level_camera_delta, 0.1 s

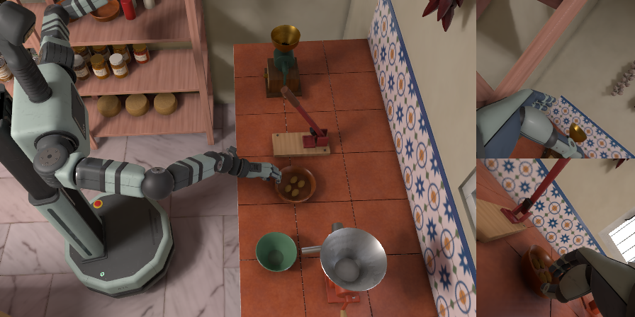R 75 1353 765, 46 89 -3, 89 -46 -4, 22, tips 12 22 105, 18 56 105, 3 57 105, -10 57 102. L -255 1042 1401, 75 -4 -65, -65 8 -75, 81, tips 13 10 103, 18 -89 104, 3 -89 105, -11 -90 102. Camera 1413, -3 85 53, 100 3 0

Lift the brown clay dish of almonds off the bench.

R507519498500500500499t500500500i500500500m500499500r500500500 L500500500500500500500
